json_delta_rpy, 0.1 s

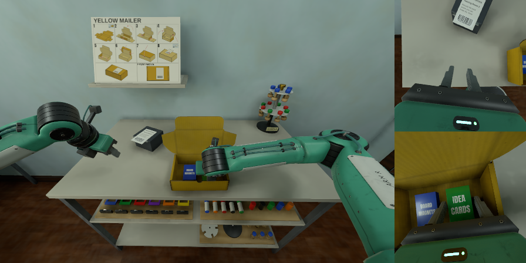R 512 -50 824, 50 0 -86, 1 -100 1, 69. L 497 320 952, 43 -1 -90, -19 -98 -8, 32. Base. Head 0 35. Camera 142 1 1300, 82 0 -58, 0 -100 0

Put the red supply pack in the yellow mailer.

{"right": {"position": {"x": -0.1, "y": 0.5, "z": 3.1}, "grip": 0.65}}
